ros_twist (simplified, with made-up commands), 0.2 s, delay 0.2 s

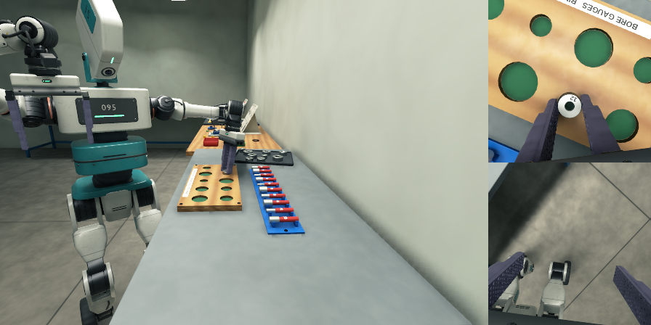R 420 -160 225, 0 0 -100, 0 -100 0, 128. L 372 384 39, 0 -17 -99, -100 0 0, 33. Base. Camera 1215 -134 367, -78 56 -29, 58 81 2

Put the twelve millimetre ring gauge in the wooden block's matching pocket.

right_twist: {linear: {x: 0.000, y: 0.000, z: 0.000}, angular: {x: 0.00, y: 0.00, z: 0.00}}
right_gripper: {position: 0.128}
left_twist: {linear: {x: 0.000, y: 0.000, z: 0.000}, angular: {x: 0.00, y: 0.00, z: 0.00}}
left_gripper: {position: 0.043}
cmd_vel: {linear: {x: 0.000, y: 0.000}, angular: {z: 0.00}}
